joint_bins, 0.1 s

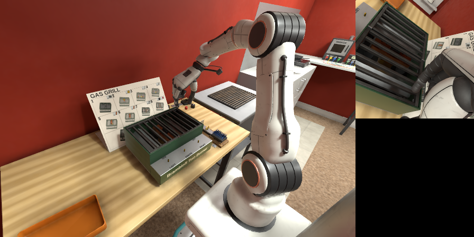R joints 31 22 91 -118 -92 86, 571 -169 972, 8 -6 -99, 21 98 -5, 35, tips 22 26 177, 22 103 178, 9 62 105, -14 57 94, -30 55 84. Torso joints 459. Base. Camera 37 399 1401, 58 -58 -57, -67 -74 7

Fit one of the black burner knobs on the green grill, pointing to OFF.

133 134 121 128 134 126 55 128 130 127 129 122 127 128 128 128 128 128 127 128 128 127 128 128 128 128
